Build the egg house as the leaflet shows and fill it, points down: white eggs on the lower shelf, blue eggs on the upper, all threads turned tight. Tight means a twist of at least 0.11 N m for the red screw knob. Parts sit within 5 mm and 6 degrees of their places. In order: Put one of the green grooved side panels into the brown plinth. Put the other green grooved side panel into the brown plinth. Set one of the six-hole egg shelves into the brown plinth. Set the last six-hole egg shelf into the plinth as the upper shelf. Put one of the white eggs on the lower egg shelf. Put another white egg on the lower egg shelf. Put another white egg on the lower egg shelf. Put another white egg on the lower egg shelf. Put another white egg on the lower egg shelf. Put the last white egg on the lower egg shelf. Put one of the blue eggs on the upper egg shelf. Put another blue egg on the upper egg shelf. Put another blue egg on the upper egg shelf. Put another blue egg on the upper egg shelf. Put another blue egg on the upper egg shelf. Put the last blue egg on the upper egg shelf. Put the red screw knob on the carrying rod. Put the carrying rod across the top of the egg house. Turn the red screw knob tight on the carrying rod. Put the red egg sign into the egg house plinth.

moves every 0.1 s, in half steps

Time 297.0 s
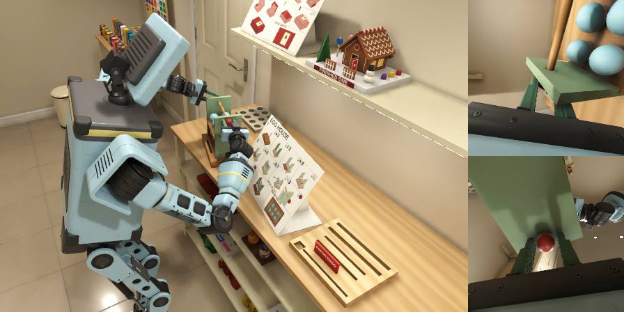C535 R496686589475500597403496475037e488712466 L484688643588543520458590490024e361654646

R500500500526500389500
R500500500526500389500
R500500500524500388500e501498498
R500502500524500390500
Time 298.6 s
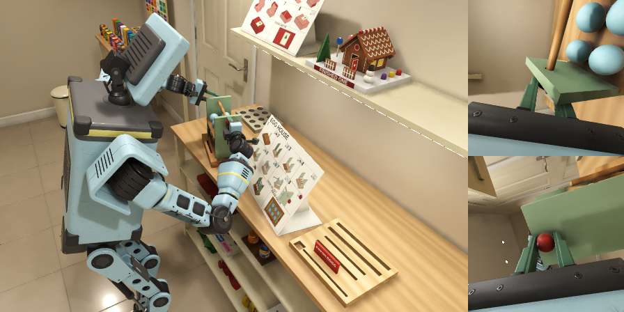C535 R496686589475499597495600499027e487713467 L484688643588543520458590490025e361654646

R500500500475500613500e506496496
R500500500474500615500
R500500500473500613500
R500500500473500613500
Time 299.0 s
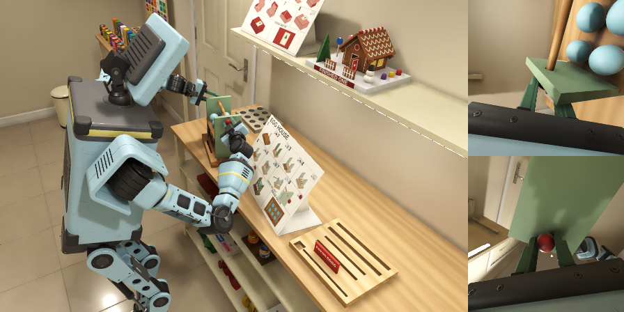C535 R496686589475500597416551479027e488712466 L484688643588543520458590490024e361654646

R500500500475500613500
R500500500474500615500
R500500500475500613500e506494496
R500498500475500613500
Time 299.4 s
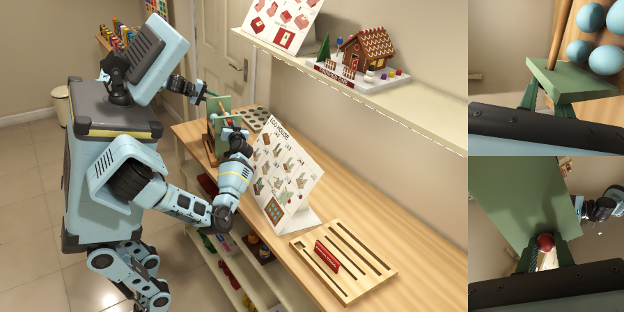C535 R496686589476499597409466477027e488712466 L484688643588543520458590490024e361654646

R500500500475498613500
R498502499475498613500
R500500500473500613500
R500500500472500614500
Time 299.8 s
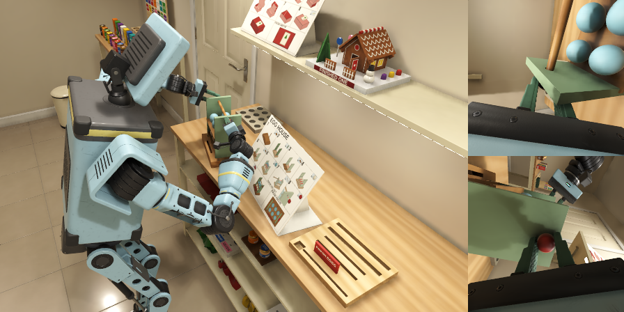C535 R496686589475500597466406491028e489711466 L484688643588543520458590490024e361654646

R500500500474500615500e507494494
R500500500475500613500
R501500498475500613500
R500500500475500613500
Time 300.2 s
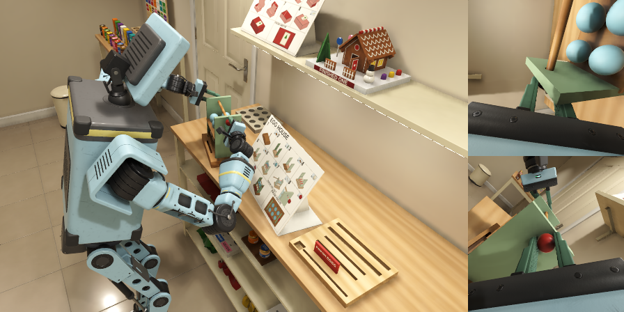C535 R496686589475499597548413512027e490710465 L484688643588543519458590490025e361654646

R500500500475500613500
R500500500473500613500e512488492
R500500500474500615500
R500500500474500615500
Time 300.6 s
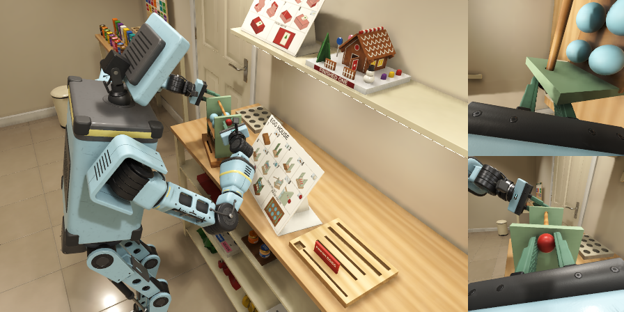C535 R496686589475499597596483524027e492709464 L484688643588543520458590490024e361654646

R500500500475500613500
R500498500476500605500e514486493
R500500500485500565500
R501500498494500524500
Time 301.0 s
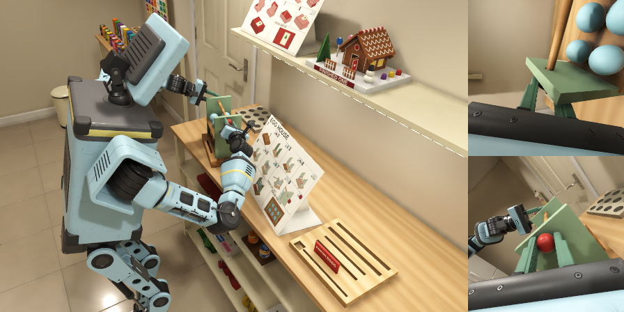C535 R496686589476499597584550521027e494706463 L484688643588543520458590490024e361654646

hold
R500500500
R500500500500500500513
hold
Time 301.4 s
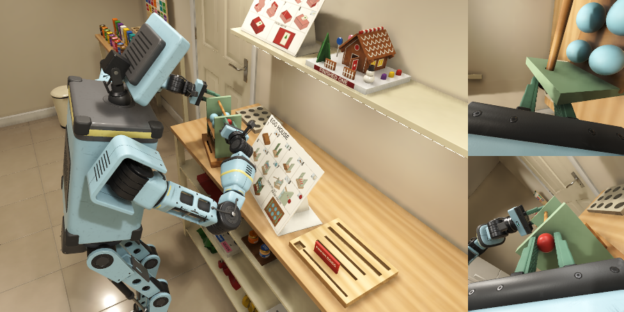C535 R496686589476499597582553521034e494706463 L484688643588543520458590490024e361654646

hold
hold
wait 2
R505500485 L499500502
R509500465 L498500504500500500513
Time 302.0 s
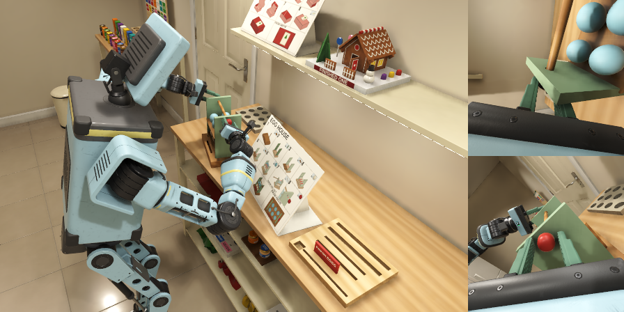C535 R497686588476500597582554521040e494707462 L484688643588543520458590490024e361654646

R513504445499496493500
R519508432497490481500
R522514433495484467500
R522518440494478454500 L502500501
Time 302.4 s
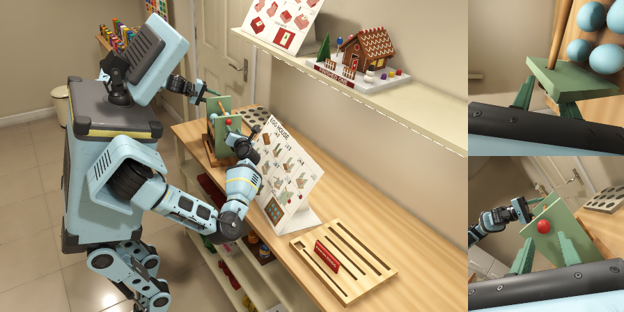C535 R501688575470505595587542525040e495706451 L484688643588543520458590491037e361654646

R524522445493474447500
R526522446491472446488 L498498499
R526524444489472445500 L486494496
R527524442492474444500 L472488494
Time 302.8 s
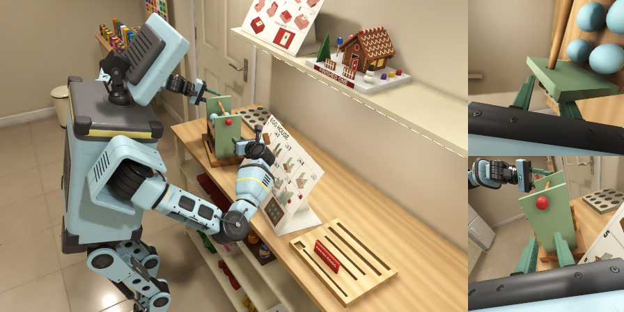C535 R507693562458526587590506542028e500700447 L483688643588543520458590490037e360654646

R527526442492474444500 L454478491
R529524443492474444500 L444472489
R529522443491472446500 L454478491
R530520441490470448500 L470486494
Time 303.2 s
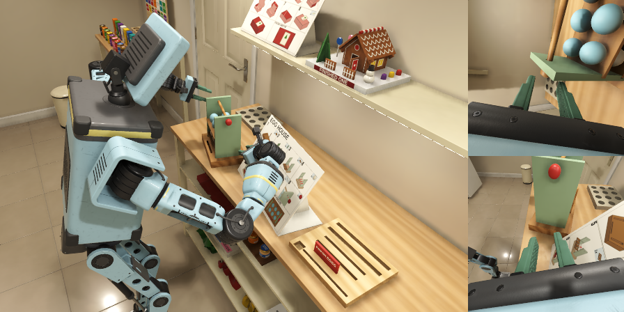C535 R513699550457549576575473560028e503693441 L473683641588543520458590490037e349655642

R533516440492468448500e517462477 L486492496
R532510437493464451500e515460476
R531502433492460453500
R533496429492458457500
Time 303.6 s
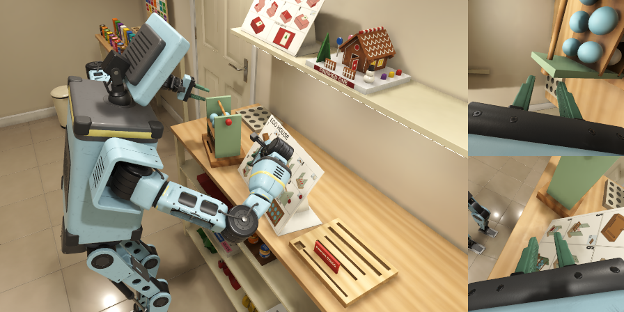C535 R521701536461568562542453578028e506685436 L471682640588543520458590490037e347656642

R534492427493456460500
R534490426491452461500
R533488425491450461500
R534486426491452461500
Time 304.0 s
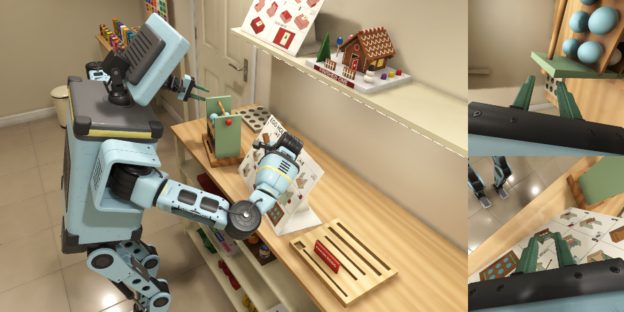C535 R527699521464581547503451587028e508678433 L471682640588543520458590490037e347656642

R535486424491452461500
R537486425490452463500
R537488425490452463500
R539488425492450464500
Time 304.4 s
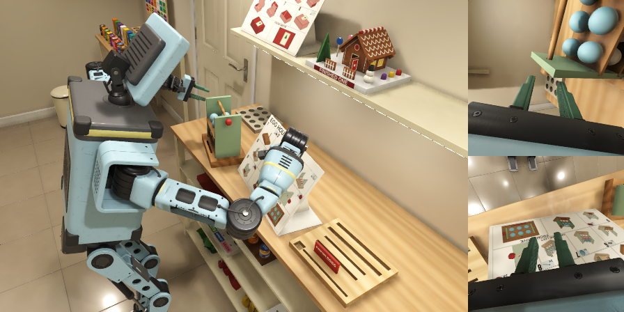C535 R536696505476592530458462583028e509671427 L471682640588543520458590490037e347656642

R543494425492448468500
R546502424492446473500e493478466
R549512423494444478500e490482467
R553518423495442482500
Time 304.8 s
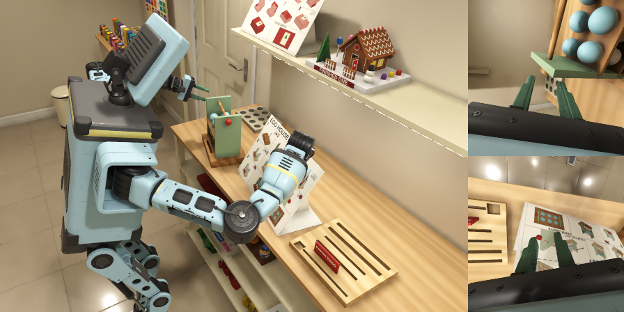C535 R548696486489598517419481555028e507667420 L471682640588543520458590490037e347656642

R556526422495440487500
R557534420494438489500
R559532419494438489500
R559532419494438489500
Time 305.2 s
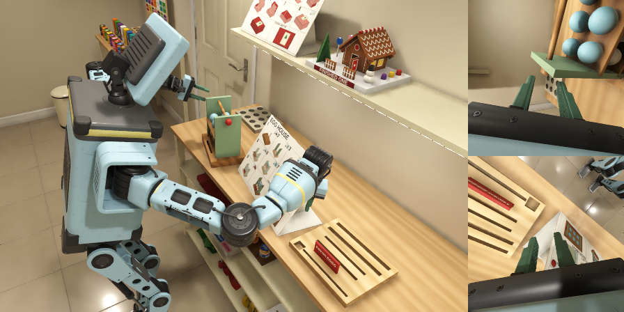C535 R561703469492599509401491513028e506666417 L471682640588543520458590490037e347656642

R558532421494438489500
R560532421493438491500
R559532423493438491500
R557532429494442489500
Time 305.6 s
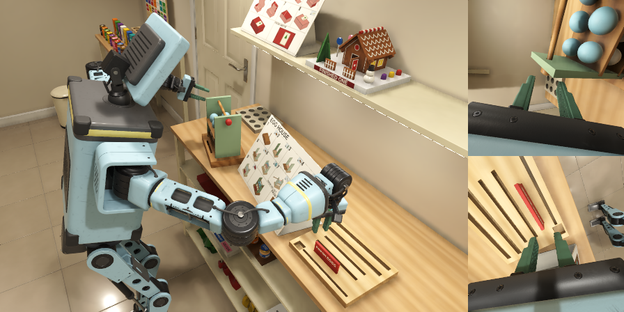C535 R574710451496600502406497467028e506665418 L471682640588543520458590490037e347656642

R539538449497460492500
R522540475498478495500
R510528491
hold
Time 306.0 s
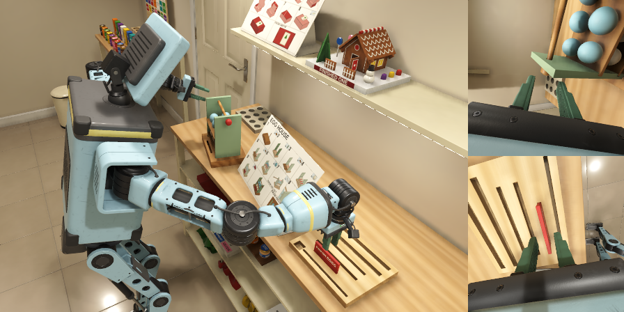C535 R580718444500600499414499449028e507667419 L471682640588543520458590490037e347656642

L499500502
hold
R499502502 L503500503499498502500
R500512504 L516498513502492512500
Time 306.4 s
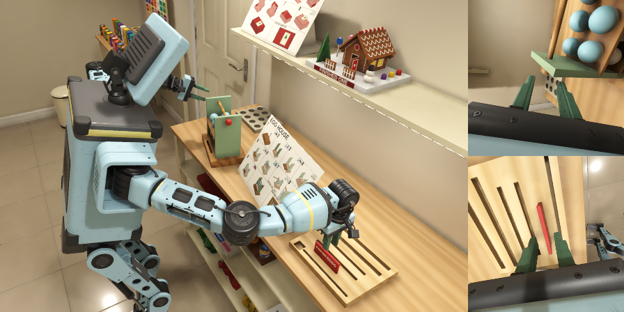C535 R580718444500600499414500449028e507667419 L471682641588543520458590490037e347656642

R501524507 L527498527501484522500
R501536507 L527508544497474532500
R502542505e500510504 L517518557492468538500
R502536501 L505514550487468536500
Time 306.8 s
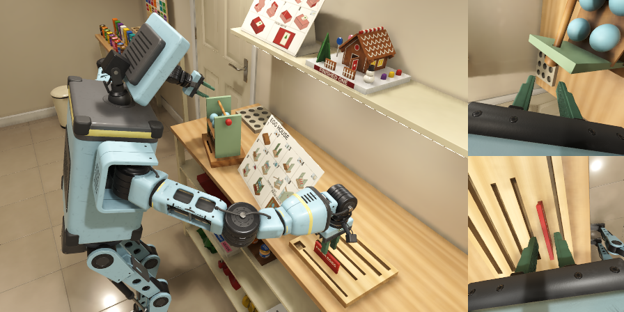C535 R580725445500600499414500449028e507669420 L476684650571562532442578479037e361652646

R500524500 L497506536483472525500
R498512499 L497502518488484512500
R498504499500500500472
L499500502
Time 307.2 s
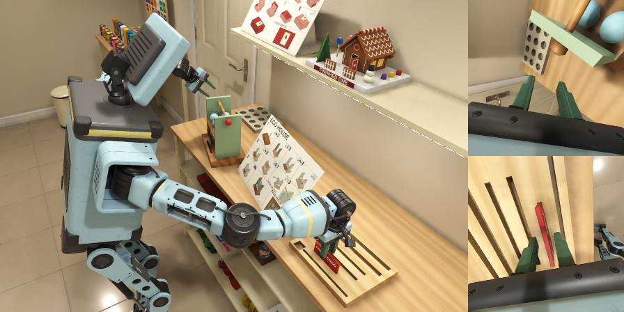C535 R580728445500600499414500449028e507671421 L475685655559573535436569465037e367650648

hold
hold
hold
hold
R500496500
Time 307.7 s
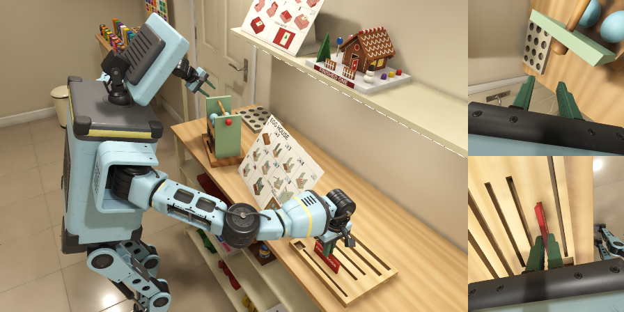C535 R580728445500600499414500449007e507671421 L475685655559573535437569465037e367650647

R502484501
R499468502
R493442506
R483420514497502501500
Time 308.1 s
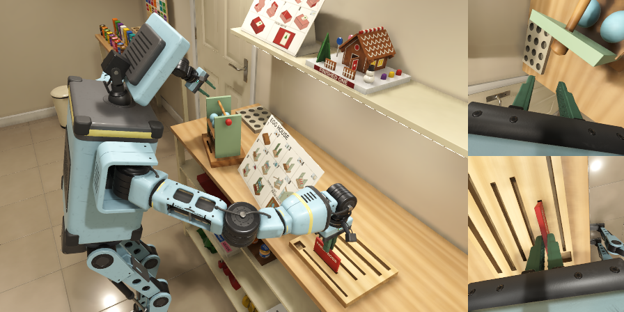C535 R580723446500600499414500449007e507668419 L475685655559573535437569465037e367650647

R461420535491508500500
R439432554487512501500
R424440565488508503500
R419448567490506502500e500478491
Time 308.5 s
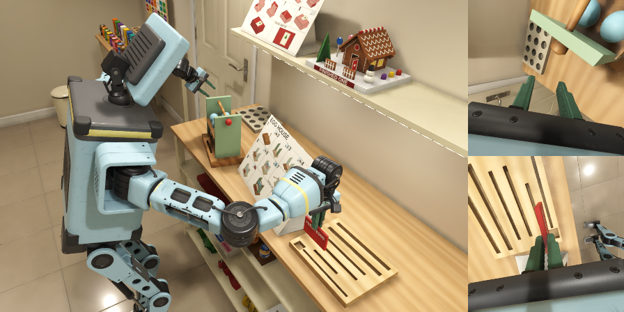C535 R567705456500600491411496454007e506664416 L475685655559573535437569465037e367650647

R414460567494502499500e496468485
R411474570501500498500e495472482
R411494575512504492500e489492476
R416514577522510485500e484512471
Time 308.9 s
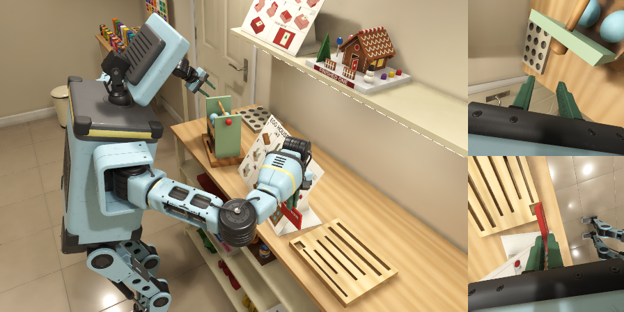C535 R548699471504600492410500456007e504660411 L475685655559573535436569465037e367650648

R424522574531514479500e478518466
R436528568534516478500
R454524552527512483500
R470516533517508492500
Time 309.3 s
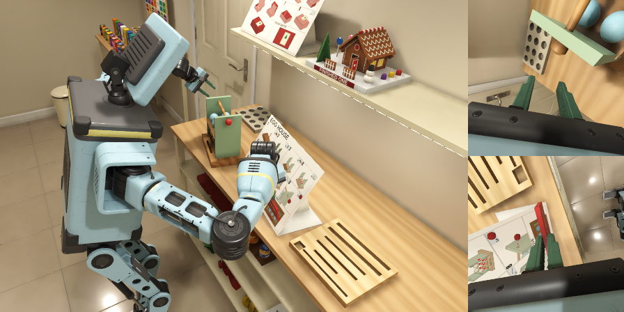C535 R534704484519597512408522468007e500664405 L475684655559573535437569465037e367650647

R487506516508504497500
hold
hold
hold
hold
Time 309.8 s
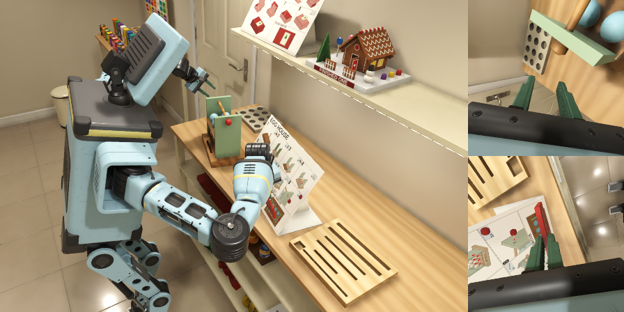C535 R532705486521597515408524471007e500664404 L475685655559573535437569465037e367650647

hold
B499502501
B498506502
R499500502 B496510503
B494515504
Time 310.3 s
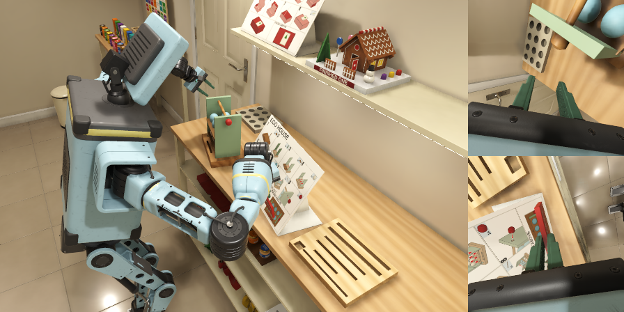C535 R531705489520597515408524470007e498664407 L473684657559573536437569464037e365650649

B493519505
B492522506
B491525508
B489528509
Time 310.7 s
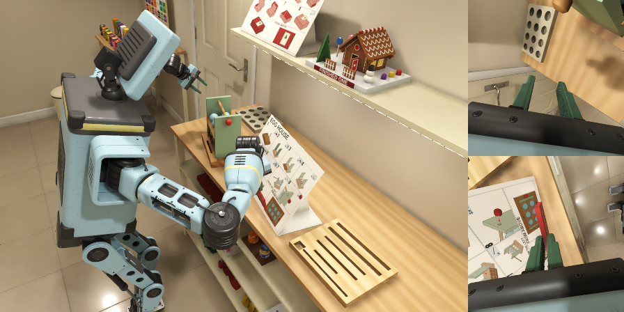C535 R524705499520597516408524468007e493664416 L463684666558573537437569463037e355650656

B488531509
B487533510
B487535510
B486536511
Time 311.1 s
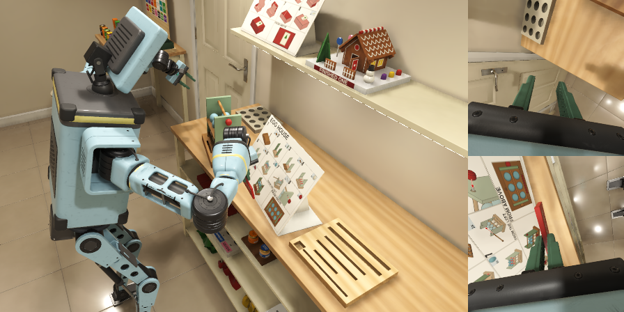C535 R513705514520597516409524466007e485664430 L447684679557573538439569461037e339650665

B486537511
B486537511
B486537511
B486536511
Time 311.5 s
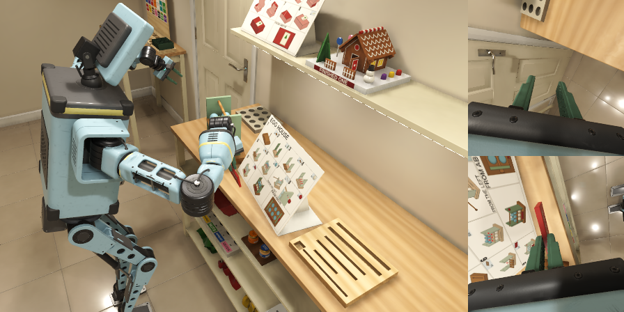C535 R500705530519597517411524462007e475664446 L428685693556573540440569459037e321650676

B486535511
B487533510
B488531509
B489529508
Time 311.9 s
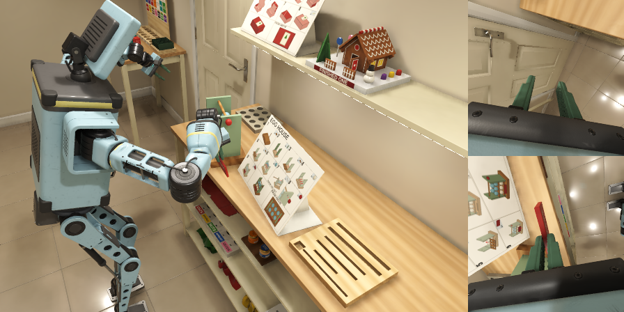C535 R488705545519597517412524460007e466664459 L411685705555573542441569457037e305650685

B490526508
B491523507
B493519506
B494515504
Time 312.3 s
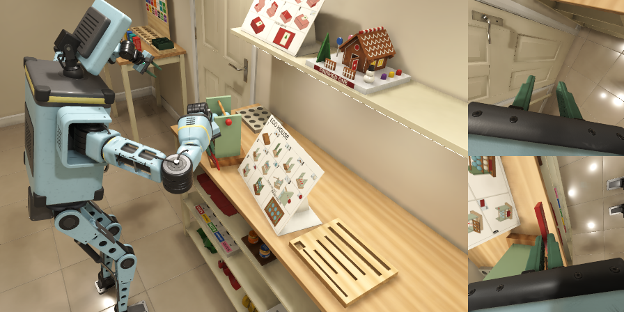C535 R479705555518597518413524458007e459664469 L399685713554573543442569456037e293650691

B496511503
B497507502
hold
hold
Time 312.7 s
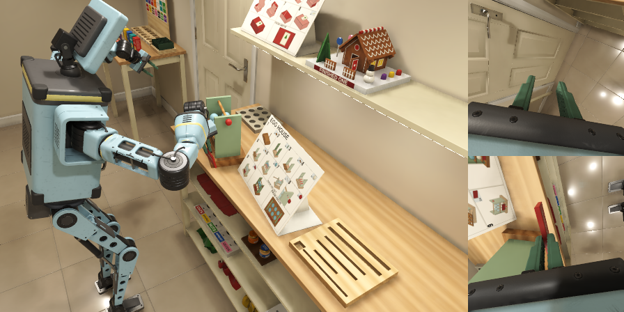C535 R476705558518597518413524457007e456664472 L395685716553573543443569456037e289650692

hold
hold
hold
hold
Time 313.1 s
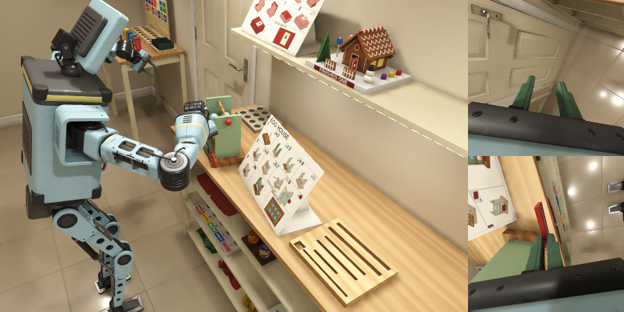C535 R476705557518597518413524457007e456664472 L395685716553573543442569456037e289650692

hold
hold
R492500516501502503500
R481502535501504506500
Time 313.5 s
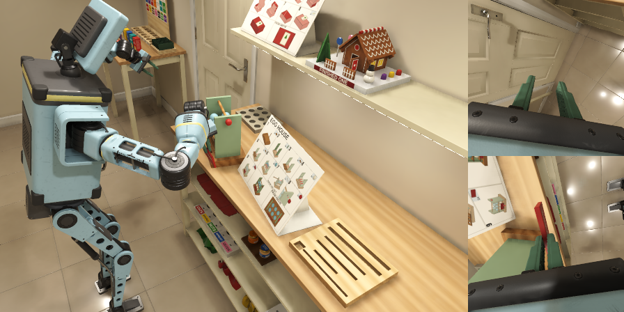C535 R475705559517597518412524458007e457665473 L395684715553573544442569456037e289650692

R468504563503508507500
R456506586505512508500
R447508597503516507500
R443508599502516501500
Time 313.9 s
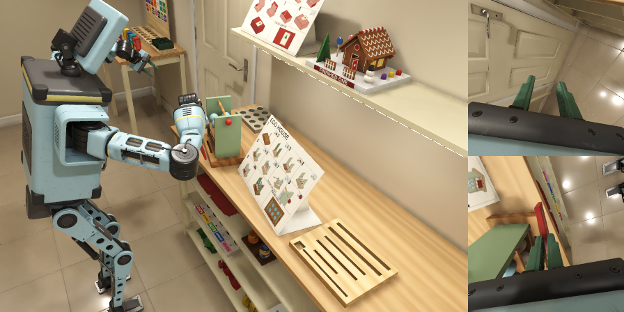C535 R464706578514597518407520468007e461668489 L395685716553573544442569456037e289650692

R445510600501516494500e514508610
R450512599500516488500e506502615
R459512597496514483500
R469512591496512481500
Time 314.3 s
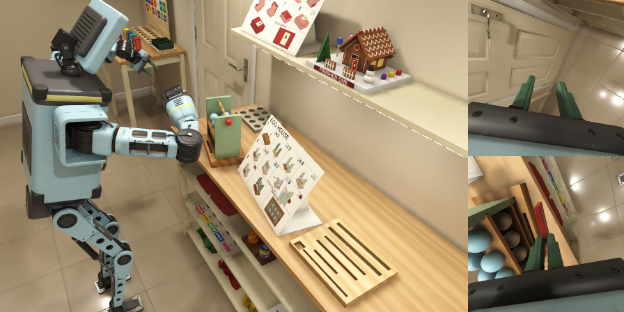C535 R454709599526596515407529478007e462669515 L395684716553573544442569456037e289650692

R498516567496508488500
R527518540498504496500
R546520521498502503500
R552522511499500506500
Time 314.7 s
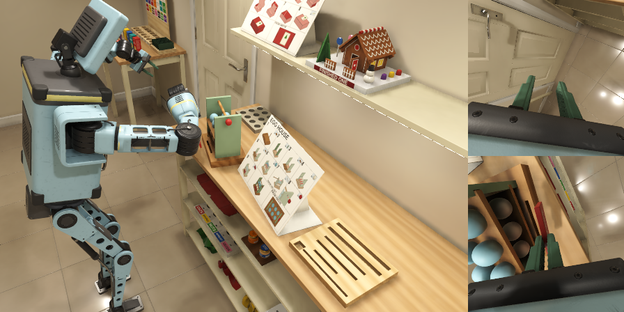C535 R460713608528595511407530480007e460670527 L395684716553573544442569456037e289650692

R544516509501498506500
R532510506501500503500
R517506503499500502500
R504502500
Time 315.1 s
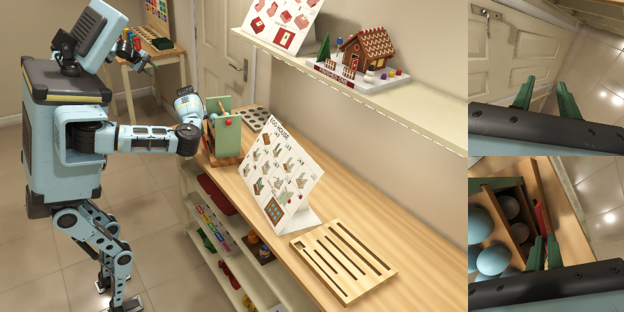C535 R465716610525596511406527480007e460671527 L395685716553573544442569456037e289650692

hold
hold
R509506501
R520514503499500497500
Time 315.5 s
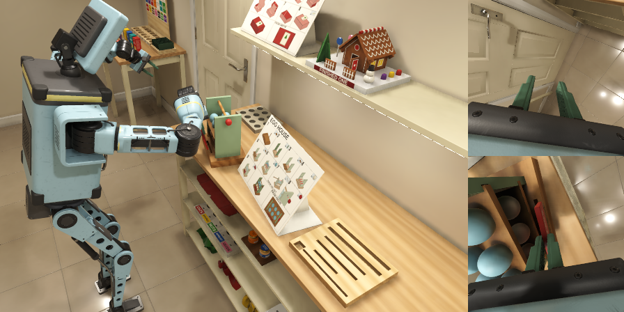C535 R467716610526596511406527480007e460671526 L395684716553573544443569456037e289650692

R522520502499498497500
R520520503
R513518501
R503514499
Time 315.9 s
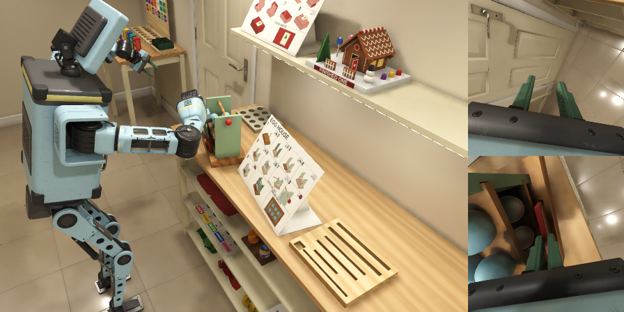C535 R470721610526596511406528479007e459673526 L395685716553573543442569456037e289650692

R496508500
R492504497
R494502494498500499500
R498502492
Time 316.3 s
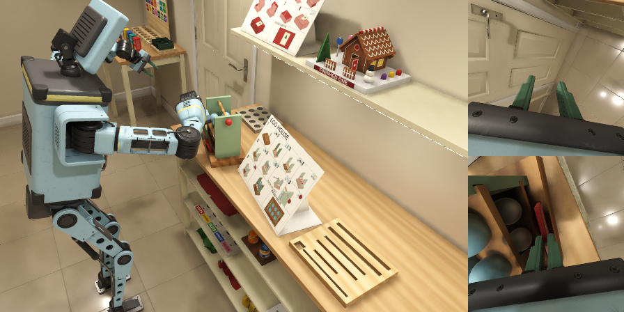C535 R469721609527596511407529478007e459673526 L395685716553573543442569456037e289650692

R500502496497500501500
R501504498494500501500
R502506501492502502500
R502506501490502501500
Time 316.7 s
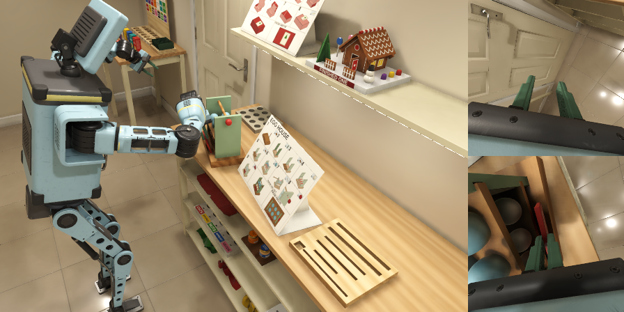C535 R469722610527596507407528477007e459673528 L395685716553573544443569456037e289650692

hold
R501502498
hold
hold
R507502500500500493507
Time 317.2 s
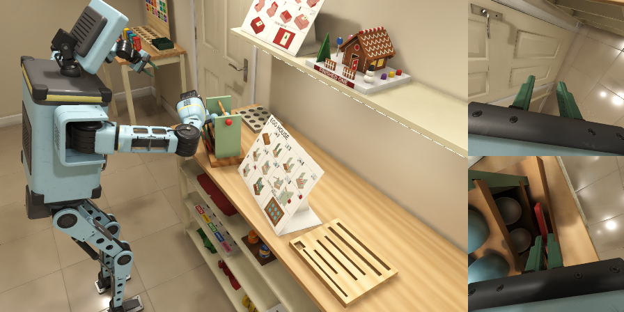C535 R469722610527596506407528477007e459673529 L395685716553573543442569456037e289650692

R513504501502500485500
R516506505504500482500
R514510504504500482500e501498498
R512516503503500480507
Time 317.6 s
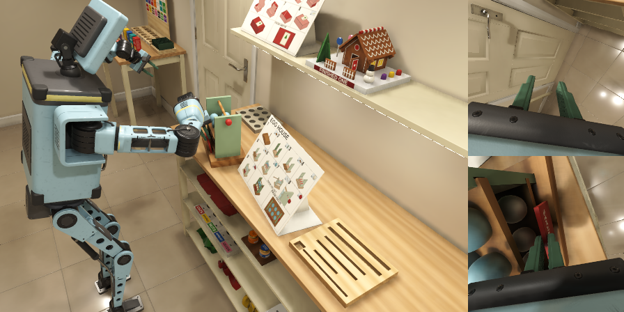C535 R472723611538592509411539478009e459673529 L395684716553573544443569456037e289650692

R511522502502500485500
R507522500502500489500
R506516501503500492500
R504510500501500494500
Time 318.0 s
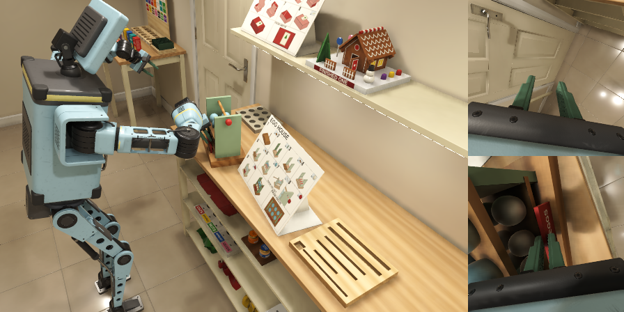C535 R474728611546588511415547479009e458675528 L395685716553573543442569456037e289650692

hold
hold
R500502500500502500510
R500502500500502500508
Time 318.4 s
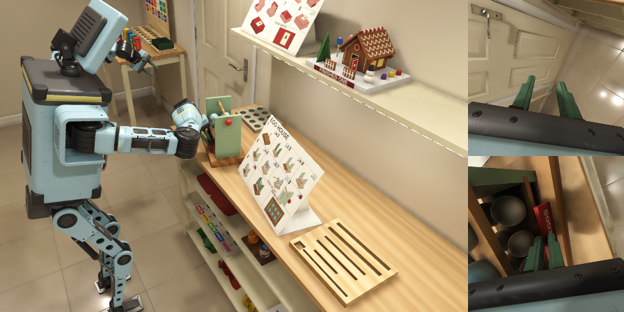C535 R474728611548587511415549479011e458675528 L395684716553573544443569456037e289650692

R500502500500500500500
hold
R500496500
R494486499
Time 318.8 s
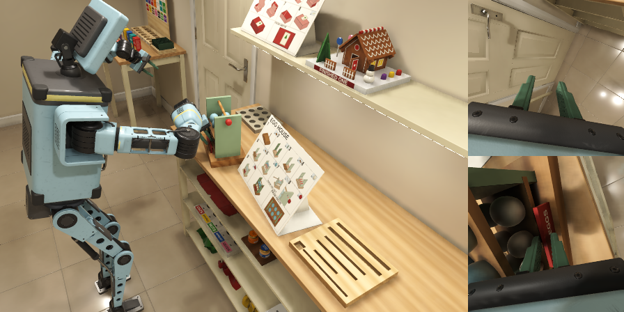C535 R474728611548587511415549479017e458675528 L395685716553573544442569456037e289650692

R483472497
R470452491497500501500
R459438482493502500540
R445430468488504497540e506460509
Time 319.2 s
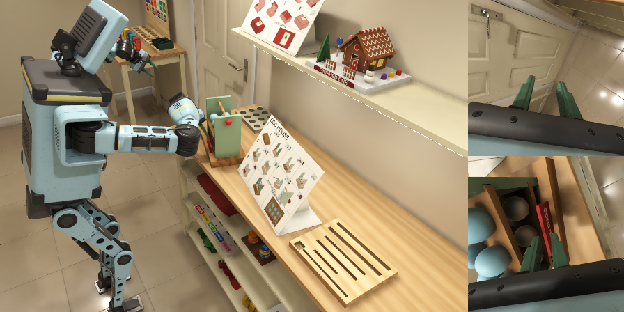C535 R468718609548587509415548478022e459671528 L395684716553573544443569456037e289650692

R430434457483506497538e506436513
R420448457490510494500e504424517
R420464466500510493500e502426515
R447490479511498502500e506448490
